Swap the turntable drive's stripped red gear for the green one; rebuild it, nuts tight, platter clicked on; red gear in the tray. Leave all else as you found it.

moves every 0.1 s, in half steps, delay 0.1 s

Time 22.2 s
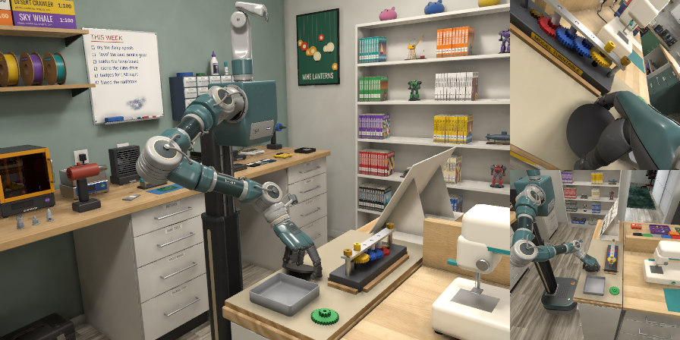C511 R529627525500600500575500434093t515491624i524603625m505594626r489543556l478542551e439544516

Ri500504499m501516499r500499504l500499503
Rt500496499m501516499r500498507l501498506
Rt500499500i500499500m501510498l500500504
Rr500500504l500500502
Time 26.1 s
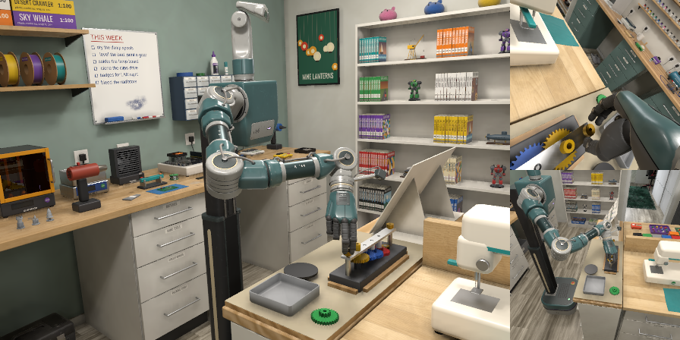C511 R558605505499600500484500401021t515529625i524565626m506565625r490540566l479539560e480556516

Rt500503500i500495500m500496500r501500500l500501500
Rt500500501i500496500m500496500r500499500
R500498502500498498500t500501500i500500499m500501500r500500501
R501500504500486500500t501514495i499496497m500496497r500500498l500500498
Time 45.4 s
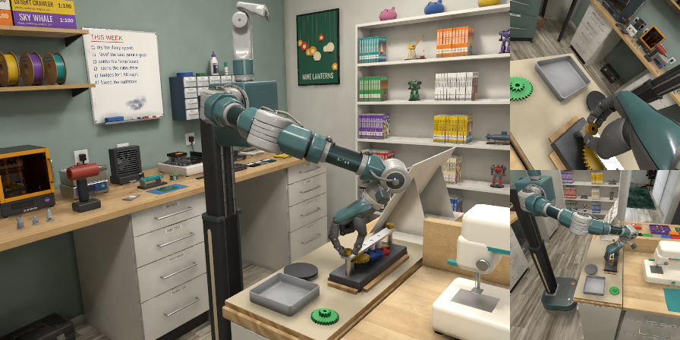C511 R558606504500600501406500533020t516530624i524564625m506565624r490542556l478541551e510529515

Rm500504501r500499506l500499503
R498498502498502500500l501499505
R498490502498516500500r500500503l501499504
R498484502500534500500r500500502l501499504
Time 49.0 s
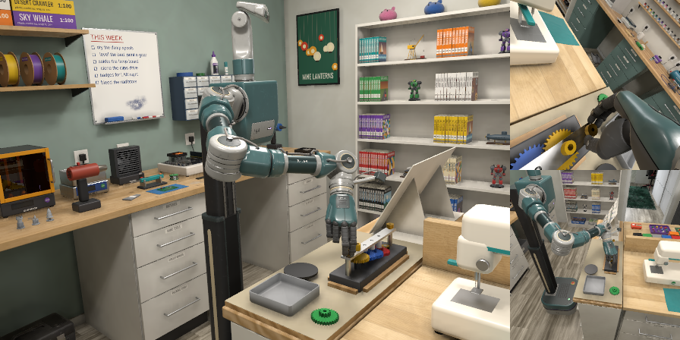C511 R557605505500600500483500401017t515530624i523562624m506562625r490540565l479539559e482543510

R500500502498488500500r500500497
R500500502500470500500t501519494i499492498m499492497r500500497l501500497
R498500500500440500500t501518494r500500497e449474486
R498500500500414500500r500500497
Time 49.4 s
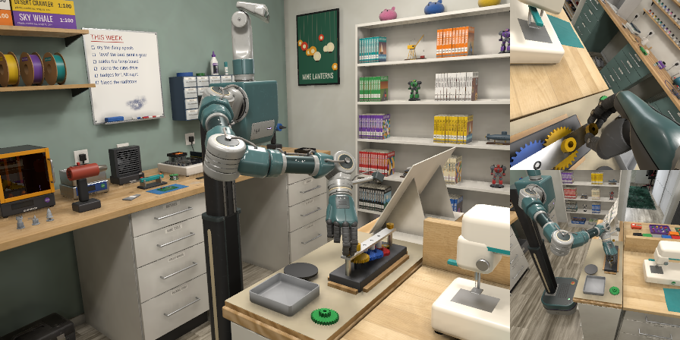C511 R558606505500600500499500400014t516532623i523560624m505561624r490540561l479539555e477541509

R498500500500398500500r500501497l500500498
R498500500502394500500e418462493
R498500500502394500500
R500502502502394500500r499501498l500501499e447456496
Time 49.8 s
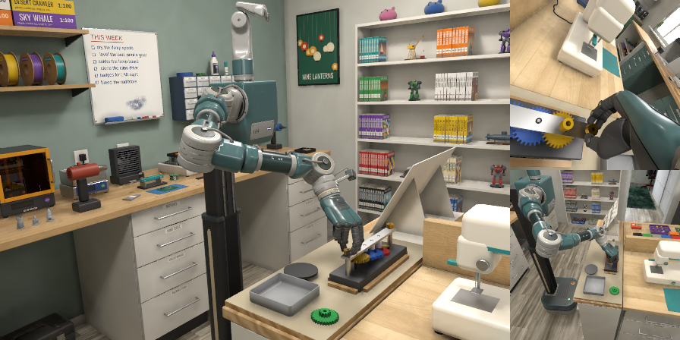C511 R557605505499600500566501425013t516532624i523560625m505560624r491541558l479539553e461533507

R498500502502408498500
R498500502502428498500
R500502502502438498500t499518494r500502499l500501499
R500500502500442498500
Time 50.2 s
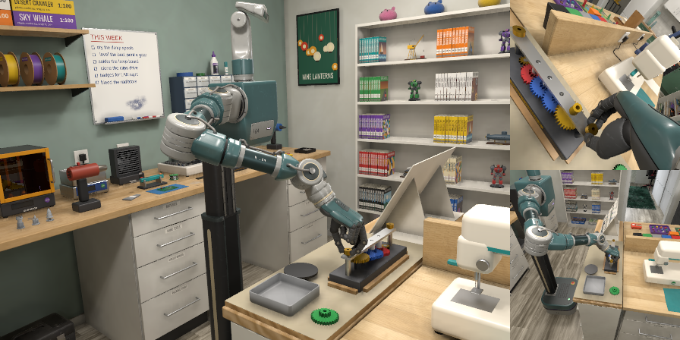C511 R557605505499600500597501477013t516532624i523560625m505560624r490541557l479540552e457527506

R500500502500442498500
R500500502500442500500e516498498
R500500502502442500500e522498497
R500500502502436498500
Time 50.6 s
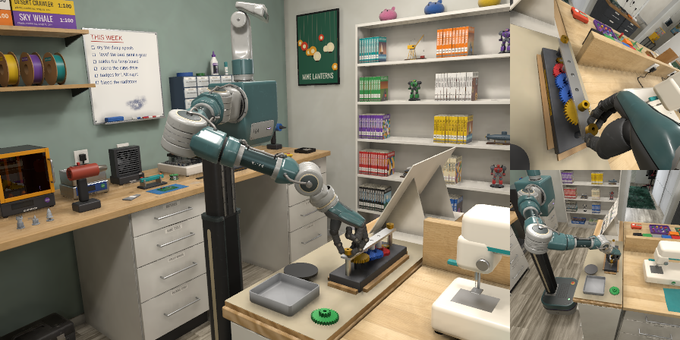C511 R557605505499600500598501518013t516532624i523560625m505561624r490543556l478541551e460526506

R500500502502426498500
R500500502502416498500
R503500504500406498500
R503500504500398500500e594516506
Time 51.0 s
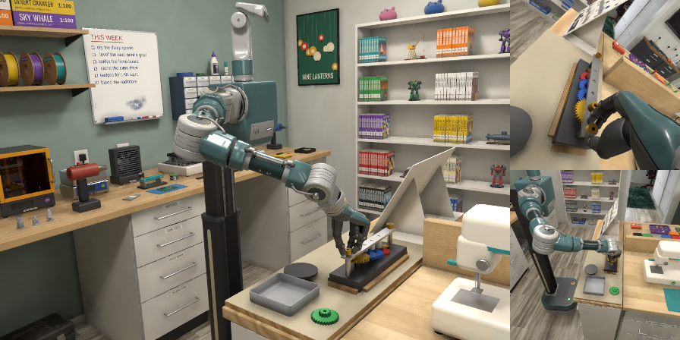C511 R557606504500600500574500568013t516533624i524561625m505561624r490543556l478541551e470531506

R503500504502394500500
R503498504502394500500
R501498506502394500500t499518494i498491497l500501499e607508526
R501500506500394500500
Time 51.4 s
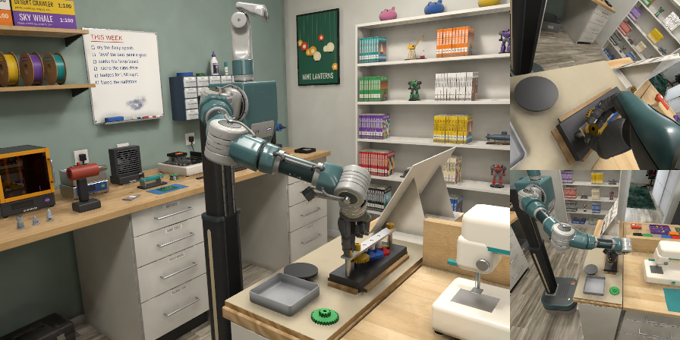C511 R557606504500600500507500600013t516533624i524561625m505561624r490543556l478541551e491533509

R501500506500394500500
R501498506500394500500e579492528
R501498506500392500500
R501498506500396500500t499514496i499494498m500494498
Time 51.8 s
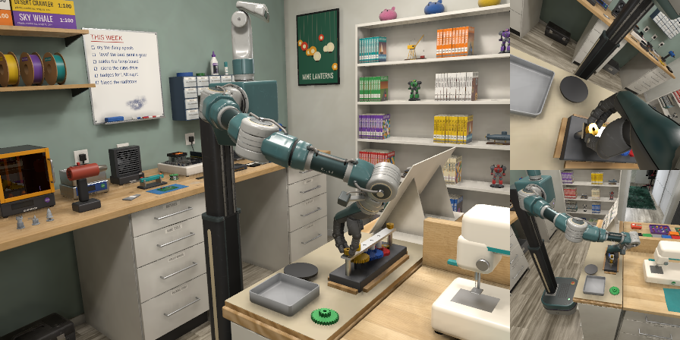C511 R557606504500600500435500576013t515532624i523560625m505561624r490543556l478542551e506532514

R501498506500420500500t500504499i500498499m500498499
R501500506500448502500t500499500i500501500m500501500e518488509
R499500506500474502500t500499500i500501500m500501500
Rt500499500i500502500m500502500
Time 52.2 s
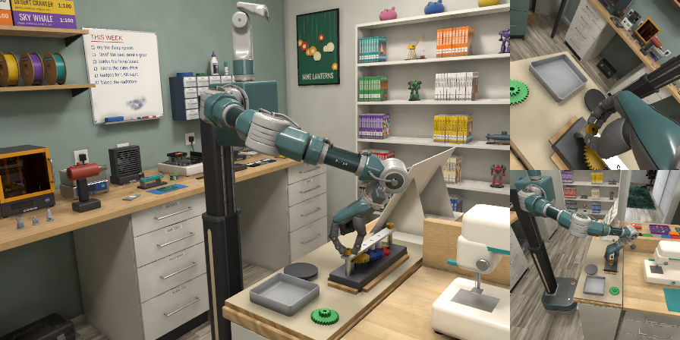C511 R557606504500600500406500535017t516530624i523562625m505562624r490543556l478542551e509529515

Rt500498500i500502500m500503500
Rt500495500i500506500m500506500r500499501l500499501
Rt499493500i500506501m500506501r500499502l501497503
R500498502t499495500i500505500m501505501r500498506l500499504
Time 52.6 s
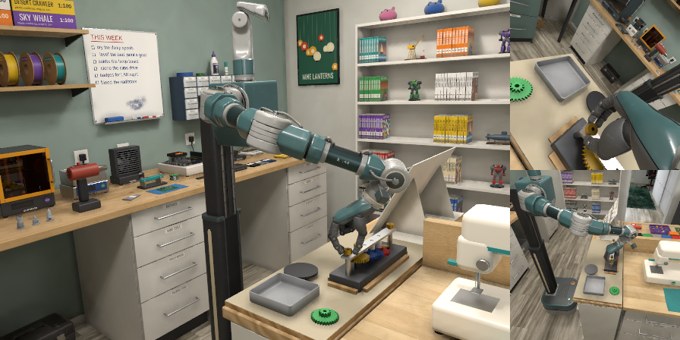C511 R557606505500600500406500533025t516527624i523566625m505566624r490542556l478541551e509529515

Rr500499504l501498504
R498494502500510500500r500497504l501499506
R499486504500524500500i501501500m500501500r500498503l501499504
R498484502500552498500r500499503
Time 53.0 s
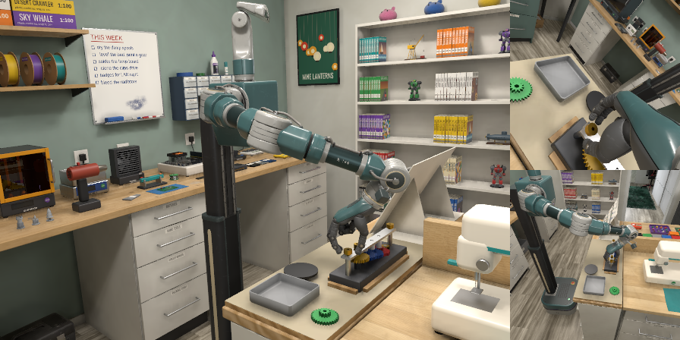C511 R557605504499600500408499538032t515523624i523570625m506570625r490540562l479539557e509529515

R499490504498582498500l500500501
R498498502498598500500r500500502l500500501e468514487
R498500502500604502500r500500502
R498498502500604500500r500501501e437508475
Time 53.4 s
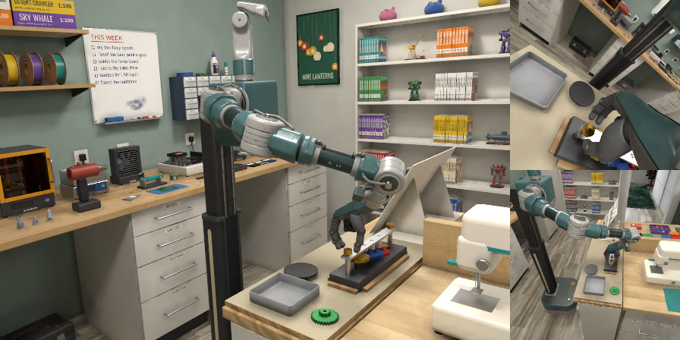C511 R558604504500600500446500584033t515523624i524570625m506570625r490539565l479539559e501532512

R499498504500604500500r500501501
R499498504500604498500
R499498504500604498500e402494479
R499500504498606500500
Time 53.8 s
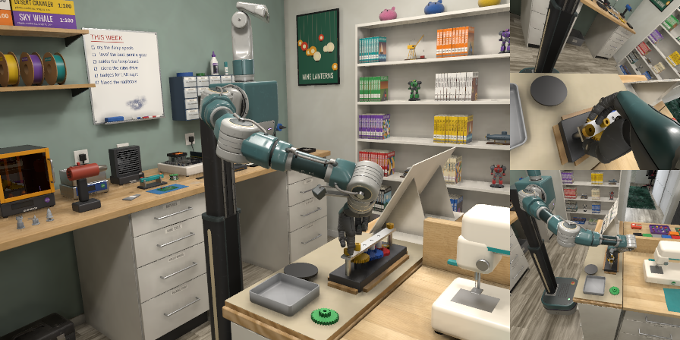C511 R557604504500600500520500598033t515523624i524570625m506570625r490540566l479539559e481532507

R501500504498606500500
R499500504500598498500
R499498504500588498500e433476498
R499500504498580500500
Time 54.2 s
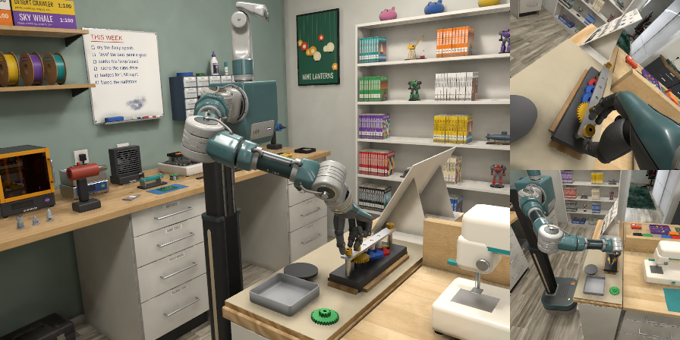C511 R557604504499600500581500559033t515523624i524570625m506570625r490540566l479539559e464528506

R501498504498570500500e471466498
R501498504498562500500
R501498504500556500500
R499500506500556500500e488502502
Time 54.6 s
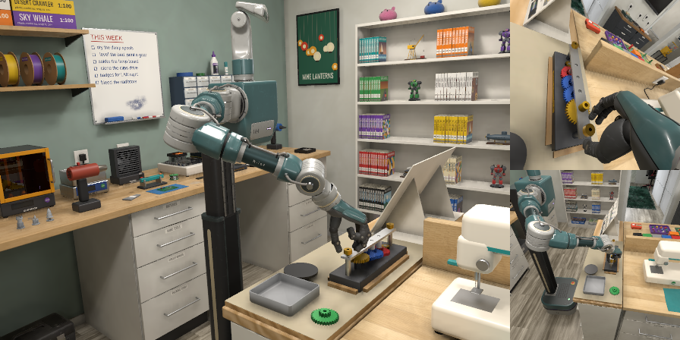C511 R557603504499600500599501513033t515523624i524570625m506570625r490540566l479539559e459522505

R499500506500558500500e483524505
R499500504500560500500e485536506
R500498502498562500500e491544507
R500498502498574500500e505556509
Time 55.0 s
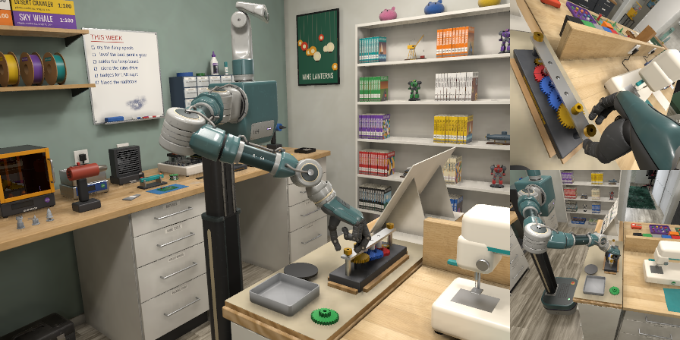C511 R557604505499600501596501471033t515523624i524570625m506570625r490540566l479539559e456528507

R500500502498592500500
R500498502498602500500
R502498502498604500500
R500500502498606500500
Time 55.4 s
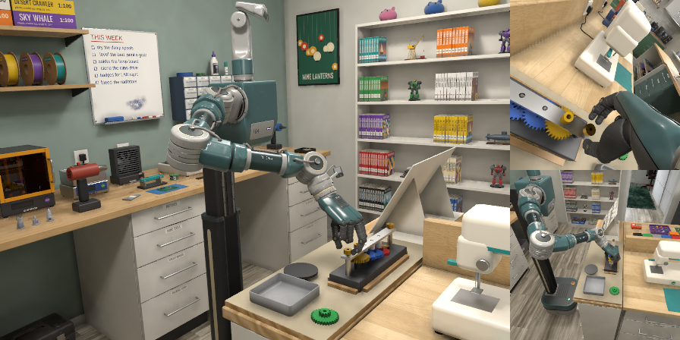C511 R557603505500600501557501418033t515523624i524570625m506570625r490540566l479539559e465539508

R501500504498606502500t500501500m500499500e591530510
R499504504498586502500t500506500i500494500m500493500
R501510504498558502500t500512500i500489500m500488500
R499512504498532502500t500509500i500492500m500492500
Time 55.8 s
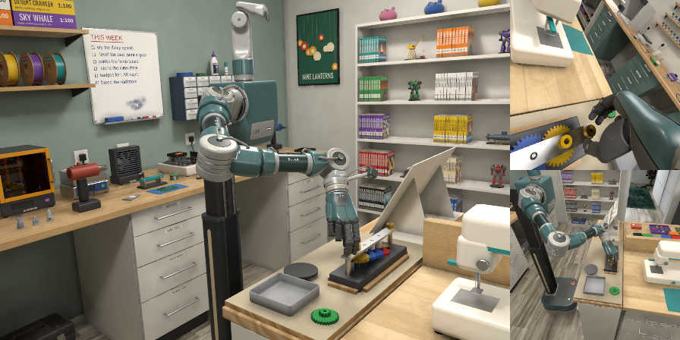C511 R558604504501600500493500400026t515526624i524567625m506567625r490540566l479539559e479545510

Rt501506499i499498500m500497499r500500499
Rt502511496i499497498m500496497r500500497l501501498
R498500502500498502500t502517494i498494498m500493496
R500500502500488502500i499493498r500500497l501500497
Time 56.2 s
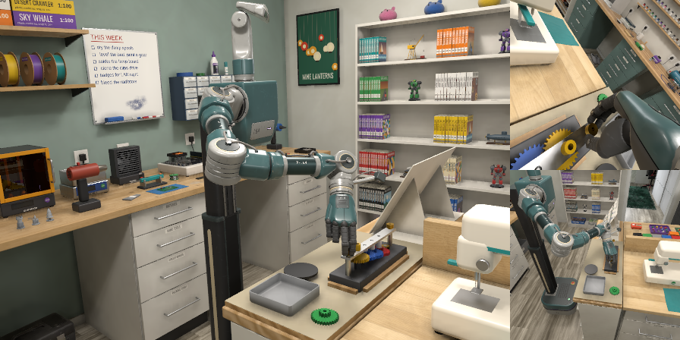C511 R557606505500600500483500401015t515532624i524562625m506561625r490540564l479539558e481546511

R500498500500474500500t502518494i499491497m499492497r500500497l500500498e480484491
R500498500500446498500t502518494l500500498
R500498500502416500500t501519493r500500497l500500498
R498498500502398500500r500500497l500501498e417460487
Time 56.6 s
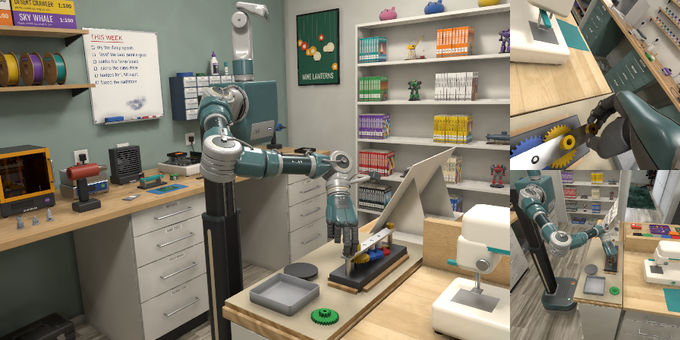C511 R557606505500600500512500401012t516533624i524560624m505560624r491540561l479540555e472541509

R500498500500394498500i498493498l500501498
R500500502500394498500r500501498l500501498
R500500502502394500500e445458496
R500500502502408500500t499518494r499501498l500501498e473450494
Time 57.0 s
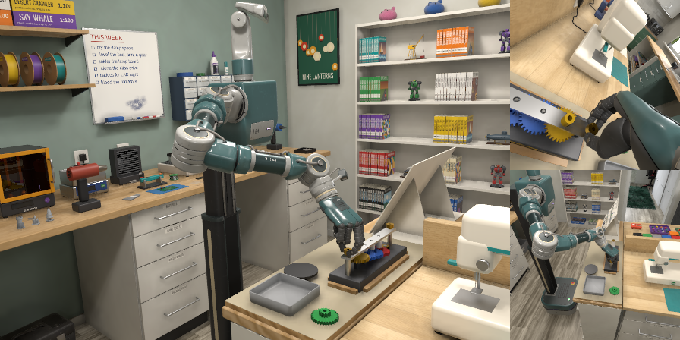C511 R557606505499600500578501437012t516533623i523561625m505560624r491541558l479541553e458533507

R500500502502428498500e489446492
R500500502502440498500e503450491
R500498502502442498500r500502499
R500498502500444498500
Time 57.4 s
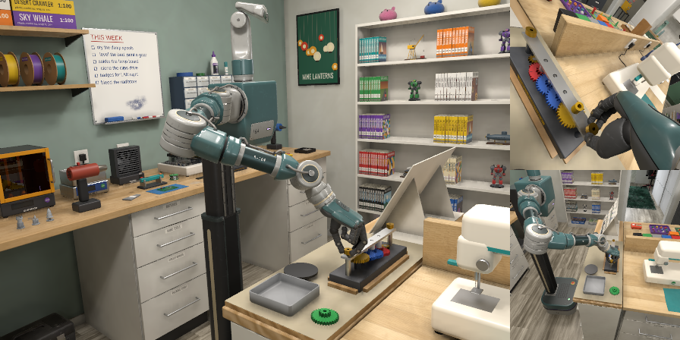C511 R557606505499600500599501485012t516533624i523561625m505560624r490541556l478542551e458523506

R500500502500446498500
R500500502500446500500e516506500
R502498502502442500500t498518493
R503498504502432500500
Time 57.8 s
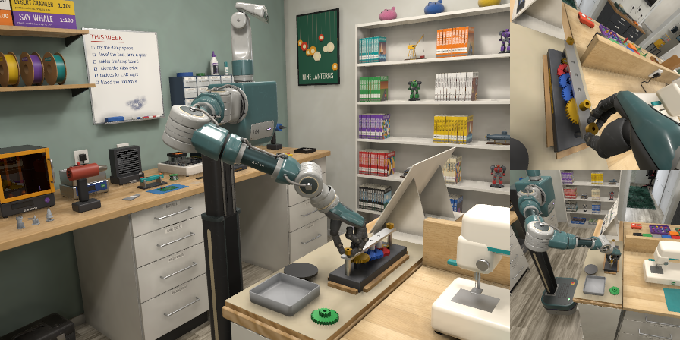C511 R557605504499600500597501525012t516534624i523561625m505560624r490543556l478542551e461524505

R503498504502420498500
R503498504502410498500e561528503
R503498506502400498500
R503498506502396500500t497517494i499491497e601516509
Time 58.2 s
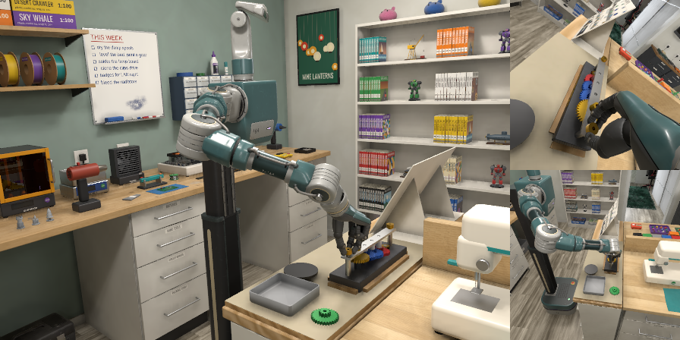C511 R557606504500600500566500575012t516534623i523561625m505560624r490543556l478542551e473530506

R503498506502394500500
R503498506500394500500
R501498506500394500500e604504528
R501498506500394500500
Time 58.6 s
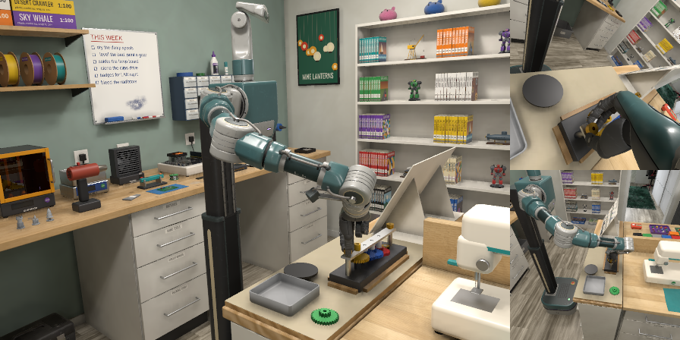C511 R557606504500600500495500600012t515534623i524561625m505560624r490543556l478542551e494532510

R501498506502392500500
R501498506502392500500e569492530
R501498506500394502500t499517494i498493497
R499498506498412502500t499508498i499497499m500496499
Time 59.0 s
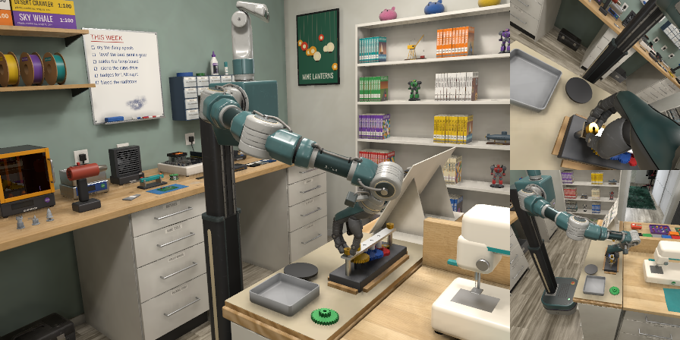C511 R557606504501600500426500568012t514534623i524561625m505561625r490543556l478542551e508530515

R499498506500438502500t501500500i501500500m500499500
R499498506500464500500t500499500i500501500m500501500
Rt500499500i500502500m500502500
Rt499499500i500502500m500503500
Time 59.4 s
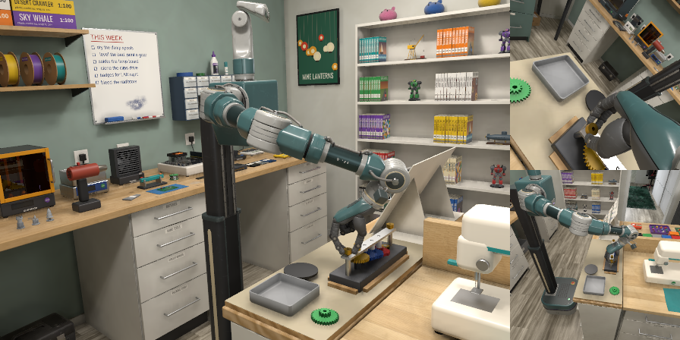C511 R558606504500600500406500534016t515531624i524562625m505561625r490543556l478542551e509529515

Rt499497500i500503500m500504500
Rt500492500i500507500m500507500r500498503l500499503
Rm501506500r500498506
Rt501495500r500499504l501498506
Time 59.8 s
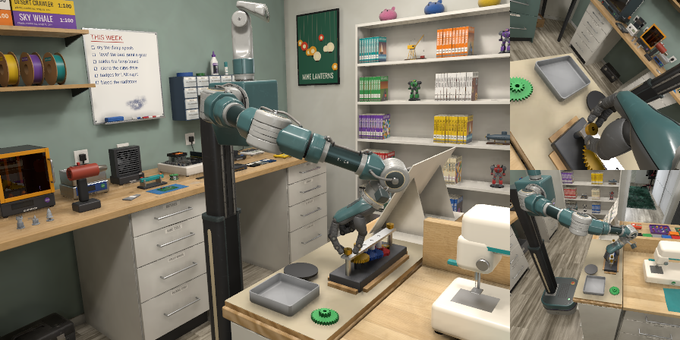C511 R558606504500600500406500534026t514526624i524567625m505567625r490542558l478541553e509529515

Rm501502500r500500502
R498492502500510500500r500500502l500500503
R499484504500526500500l500500502e500494498
R498484502500558500500r500500502l500500502e493500495
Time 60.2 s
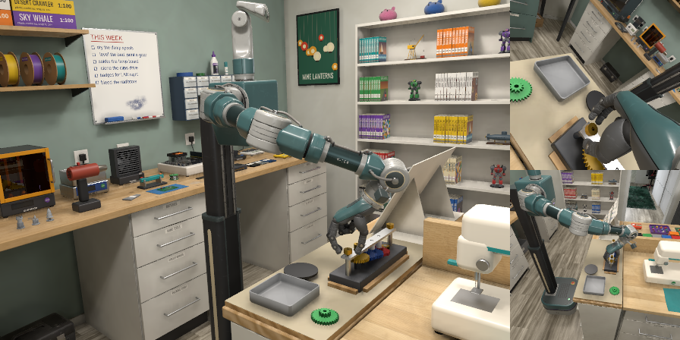C511 R557605504500600500408500539032t515523624i524570625m506570625r490541562l478540558e509528515

R500492502500590500500r500500502e478512491
R498500502500606500500r500500502e459518484
R498500502498612500500r500500502
R497498505498614500500e419508472
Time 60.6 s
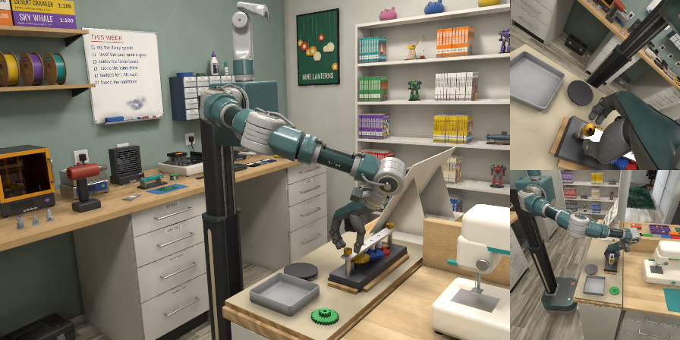C511 R558603504500600500451500587032t515523624i524570625m506570625r490541564l478539559e500531511

R497498505500612500500r500499501
R499498504500612500500e401496475
R501500504500614500500
R501498504498614498500
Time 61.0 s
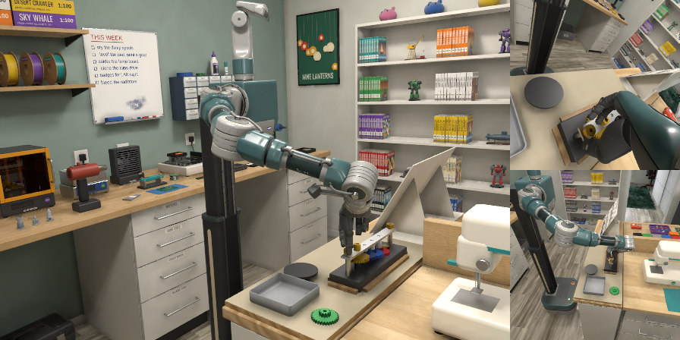C511 R557604504499600500532501595032t515523624i524570625m506570625r490540566l478539559e479530506

R499498504498612498500e402476493
R499498504498598498500
R501498504498580498500e451470500
R501500504498566498500
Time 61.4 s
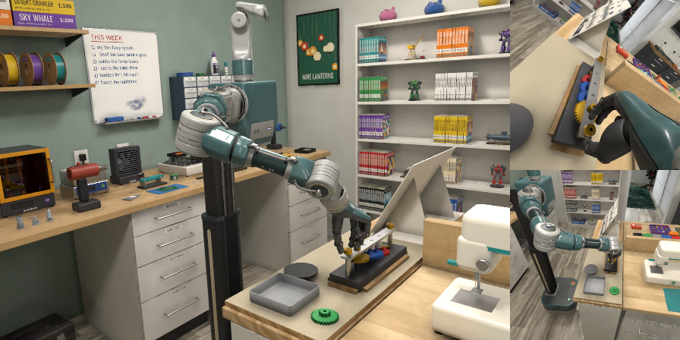C511 R557603504499600500588501547032t515523624i524570625m506570625r490540566l478540559e463524505

R501500504500562498500
R499500504500558500500
R499498506500554500500
R499498506500554500500e490504502
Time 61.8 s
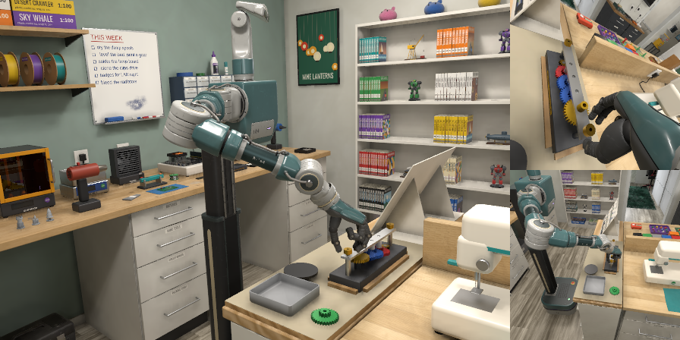C511 R557604504499600500600501505032t515523624i524570625m506570625r490540566l478540559e459519505

R499498504500554500500e486530504
R498500502498564500500e487548506
R500500502498576500500e499560508
R502498502498586500500
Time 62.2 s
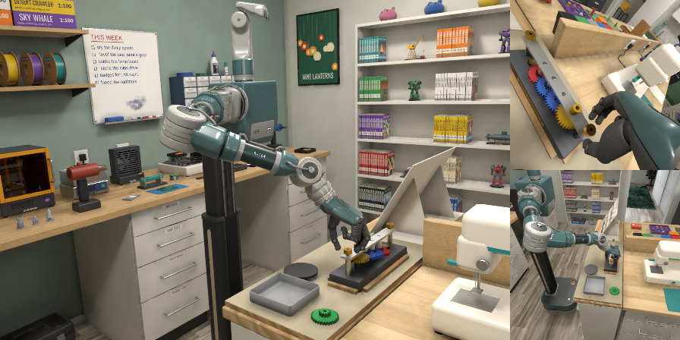C511 R557604505499600500592501462032t515523624i524570625m506570625r490540566l478540559e457528506

R502498502498598500500
R502498502498608500500
R501498504498612500500
R501500504498606502500t500502500i499499500m500497500
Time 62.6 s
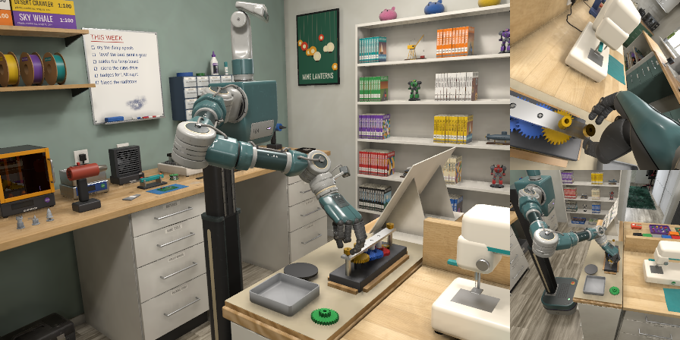C511 R557603504501600501543501410032t515523624i524570625m506570625r490540566l478540559e469537507

R499506504498580502500t500508500i499493500m500492500
R499514504498550502500t500511500i500490500m500489500
R498510502498524502500t500510500i500490500m500496500
Rt500498500i500497500m500495500
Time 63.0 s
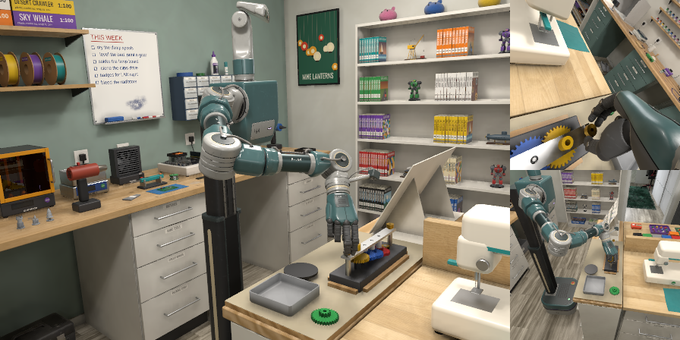C511 R558605504500600500493500400017t515530624i524562625m506562625r490540566l478540559e480543510

Rt500500499i500501501m500499500
R498500502500496500500t500506499i499500500m500496499
R499500504500482500500t501512497i499497499m500496498r500500497l500500497
R501500504500462500500t500508498i500498499m500497499l501500497e470482490
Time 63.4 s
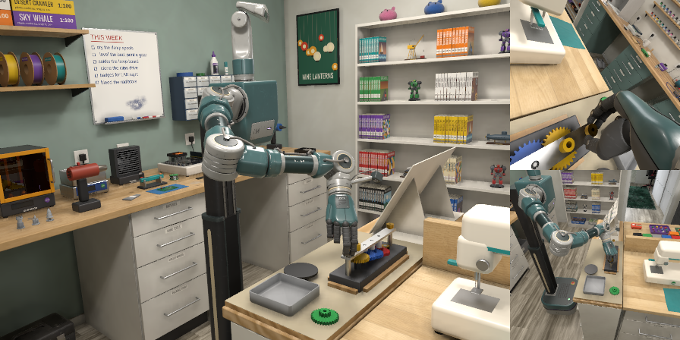C511 R557605504500600500494500400016t515530624i523561625m506561625r490540566l478539559e479542509

R500500502500430500500t500506498r500500497
R500498500502402500500t499506498i500498499r500500497l501501498
R498498502502388500500t500508498i499497499m500496498l500500498e412460492
R498500502502388498500t499510498r500500497l500500498
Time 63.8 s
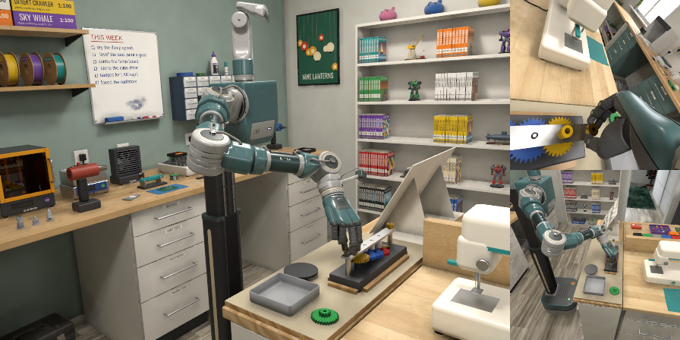C511 R557605505499600501548501413015t516531624i524561625m506561625r490540561l479540556e464536507

R498500502502400498500t499511497i499496499m500495498r500500497l500500498e445456496
R499500504502410498500t499511497i499495499l500501498e475448494
R501500504502420498500m499494498r500501498l500501498e497444492
R500498502502434498500l500501498
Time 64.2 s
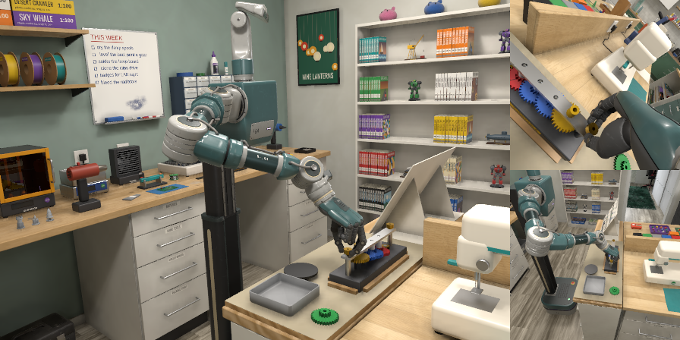C511 R557605505499600500594501466014t516532624i523561625m507561625r490540558l479540553e458525506

R500498502500444500500r500501499e514474496
R500500502500448500500
R500498502500446498500r499501499l500501499
R500498502500444498500e514510500
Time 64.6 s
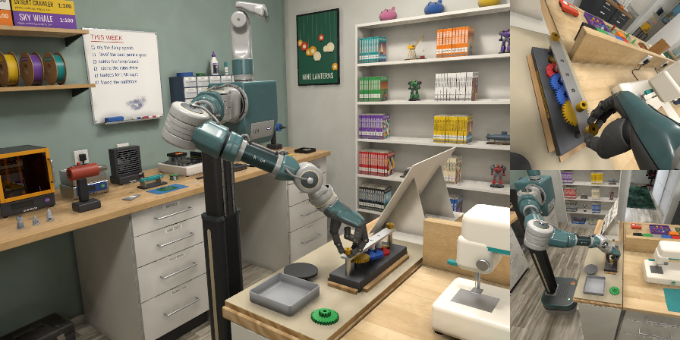C511 R557605505499600500600501507014t516532624i523561625m506560625r490541557l478541551e460522505

R500500502500440500500
R501498504500440500500t498511497r500502499
R501498504502432500500
R501498504502410500500e565526500
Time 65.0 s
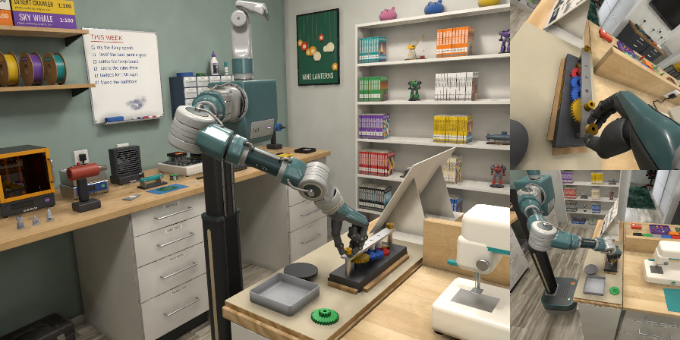C511 R557605504500600500588500548015t516532624i523561625m506560625r490542556l478542551e465526505

R501498504502392500500
R501498504500386500500
R501498504500386500500e612516519
R501498506500384500500
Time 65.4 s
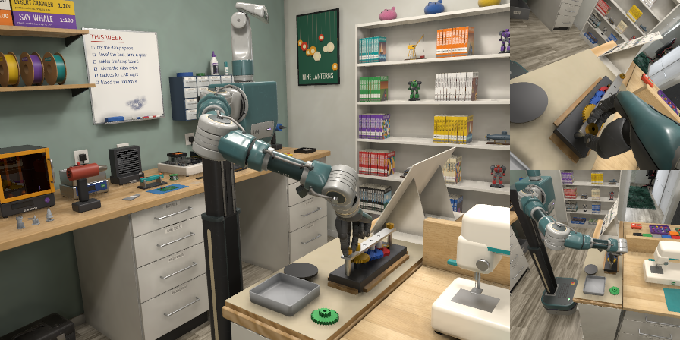C511 R557606504500600500530500595014t516532624i523561625m506560625r490543556l478542551e485530507

R501498506500384500500e612504531
R499498506500386502500t497510497
R499498504500386502500
R499498504500384502500e565492528
